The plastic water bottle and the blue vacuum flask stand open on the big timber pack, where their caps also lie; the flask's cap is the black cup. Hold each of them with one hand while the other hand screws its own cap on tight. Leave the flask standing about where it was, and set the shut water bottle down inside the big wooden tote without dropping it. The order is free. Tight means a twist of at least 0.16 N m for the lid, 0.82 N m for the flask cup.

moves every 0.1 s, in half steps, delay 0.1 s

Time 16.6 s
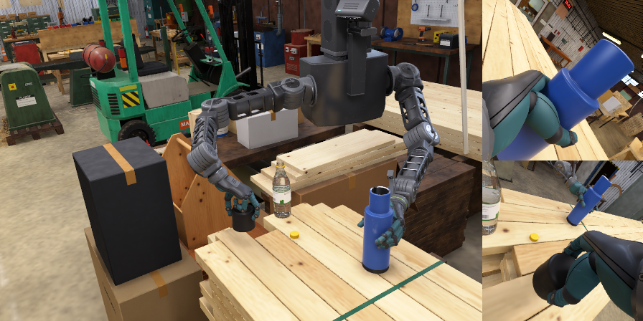C524 R489667539500600500596500471066t516509625i523590627m506588625r490541558e465617632 L577672505409523466465500594067t515490624i521400625m504417625r488415622e655653623

R568400482 Lt500501500m500505500r500499500
R575404478500496500500e517490465 Lm500505500
R588418473500494500500r500501499e526490453 Lt500488499i500508501m500503499r500502500
R600432466500494500500 Lt501473496i500515502m500505498r500503500
R612448461 Lt502464492i499520502m500508498r500505500
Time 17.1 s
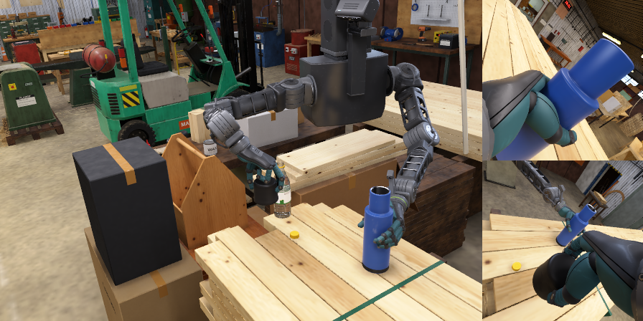C524 R511643533500600500597500475066t516509625i523590627m506588625r490543556e471615620 L577672505409523466465500594057t516485624i521406626m504420625r488414622e655653623

R617458456500496500500 Lt502470494i499515502m500511498r500506500
R620462456500494500500 Lt502472494r500507500
R620464456500494500500e568486429 Li500512501r500506500
R622464455499496498500e577480430 Lr500504500
R621462454499496498500t499532494e584478438
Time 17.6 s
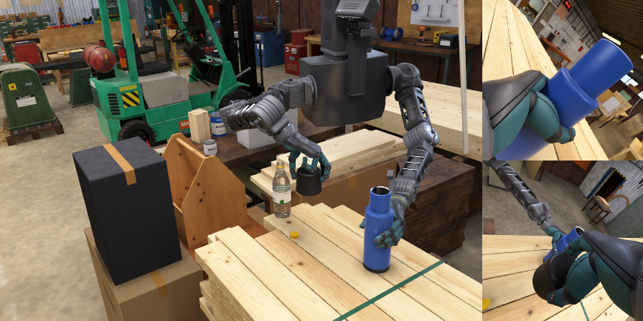C524 R544632521500600500598500479066t516509625i523590627m506588625r490543556e489612601 L577672505409523466465500594053t516483623i521410626m504421625r487416622e655653623

R616464457500496500500e590474444
R609466461498496501500
R605474463498496501500
R597484465500496500500
R581496472
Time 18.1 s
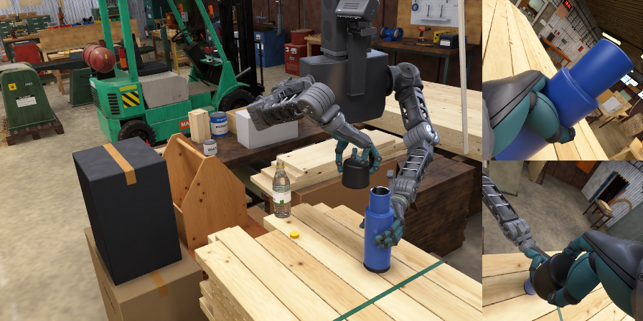C524 R573625511500600501599500483066t515509625i523590627m506588625r490543556e516605588 L577672505409523466465500594053t516483623i521410626m504421625r487415622e655653623

R560506480
R536512486
R519510494
R508506498
hold
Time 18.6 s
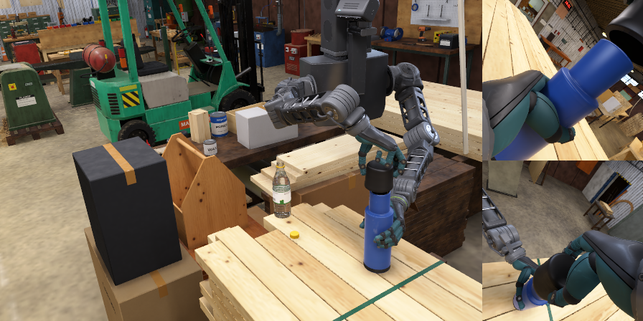C524 R583626507500600501599500483066t515509625i523590627m506588625r490543556e525605586 L577672505409523466465500594053t516483623i521410626m504421625r487415622e655653623

hold
hold
Lt501472494i500510501
R499500498
R500500496
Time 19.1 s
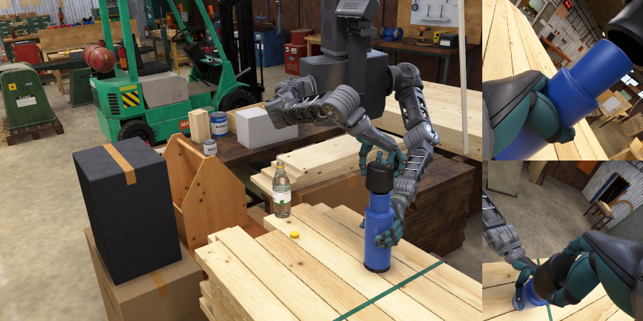C524 R582627507500600500599500483066t515509625i523590627m506588625r490543556e525605586 L577672505409523466465500594053t516483623i521410626m504421625r487415622e655653623

R501502490
R500508488
R502512492
R501516495
R501524497
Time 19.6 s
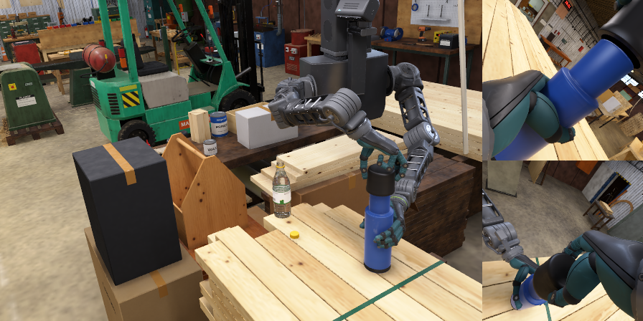C524 R583629505500600500599500483066t515509625i523590627m506588625r490543556e528605585 L577672505409523466465500594053t516483623i521410626m504421625r487415622e655653623

R500540500
R498552501
R500548500e483522503
R500538500e488514503
R500524500
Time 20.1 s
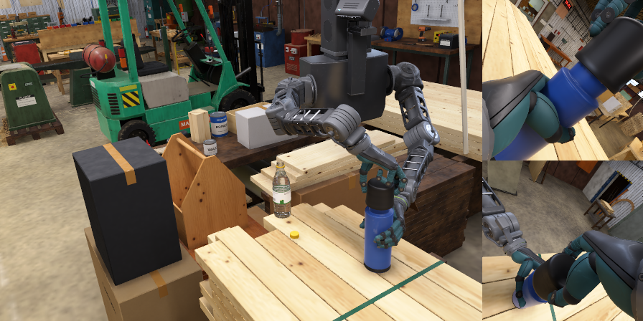C524 R583640505500600500599500483066t515509625i523590627m506588625r490543556e525610586 L577672505409523466465500594053t516483623i521409626m504421625r487415622e655653623

R498516501 Lt500473494r501505499
hold
hold
R499504498499534503500 Lr501503500
R499504498499570503500
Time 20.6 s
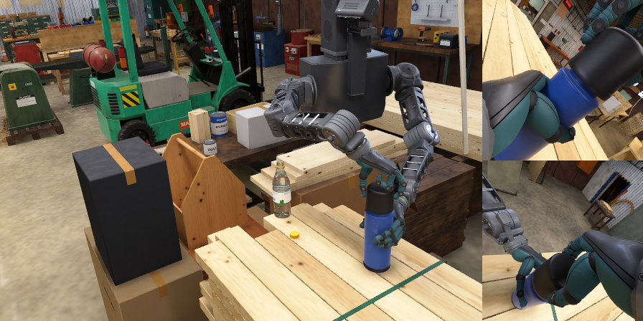C524 R583642505500600500598500481066t515509625i524590627m506588625r490543556e524612586 L577672505409523466465499594052t516483623i521409626m504421625r488416621e655653623

R497504502501586502500
R499504503501590502500 Lt498474495r500504500
R499506503501592502500e466476513
R499506503498594501500e485490506
R498506501498594501500
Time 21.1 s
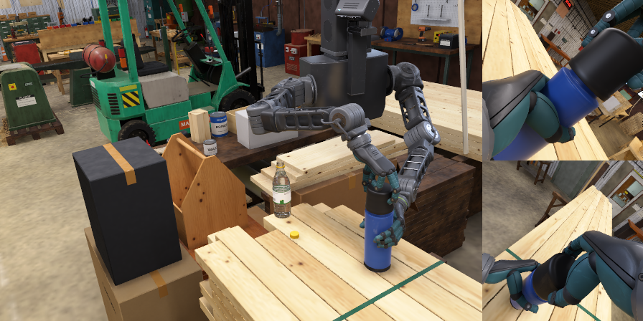C524 R583642506500600500547500412066t515508624i524590627m506588625r490543556e508610590 L577672505409523466465499594052t515483623i521409626m504422625r488416622e656653623

R501504502501598502500
R500504500501602502500
R503504501499602503500
R501504502498602504500e581480481
R503504501498602504500 Le498496501
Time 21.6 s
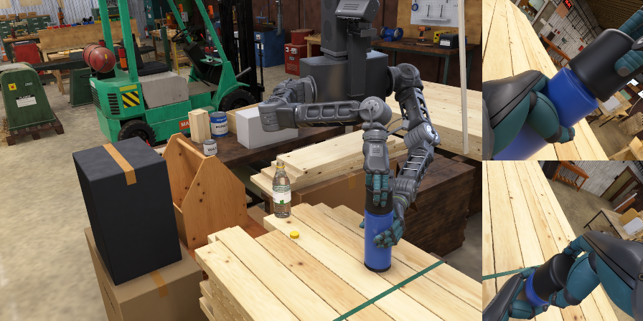C524 R583642506501600501460501408066t513508624i524589627m506588625r490543556e522607586 L577672505409523467465500594052t515483623i521409626m504422625r488416622e656654623

R500502500498602504500t504533495i499495501
R502502499499596503500
R501502502499586503500
R502502503499558505500
hold
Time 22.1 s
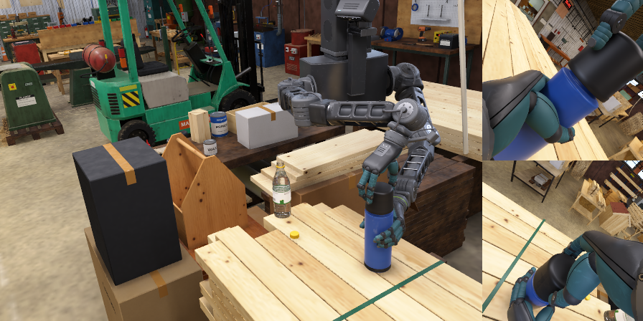C524 R584642506501600500407501463066t514508624i524590628m506588625r490543556e549605585 L577672505409523466465500594052t515483623i521409626m504422625r488416622e656653623

R498502501
hold
Rt503529496i499495500m500480496
Rt501512499i500498500m500492499
Rt500499500i500501500m500501500
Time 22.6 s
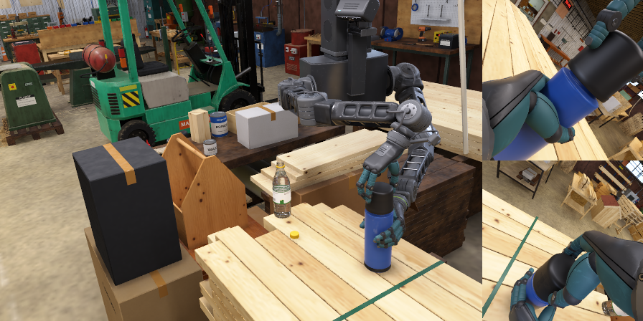C524 R584642506501600500406501465067t514508624i523590627m506588625r490543556e550605585 L577672505409523466465500594052t515483623i521409626m504422625r488416622e656653623

Rt500497500i500503500m500503500
Rt500496500i500504500m500504500
Rt500491500i500507499m500505500r500499504
Rt500493500i500510497r500499505
Rt501497500i500511496r500499505
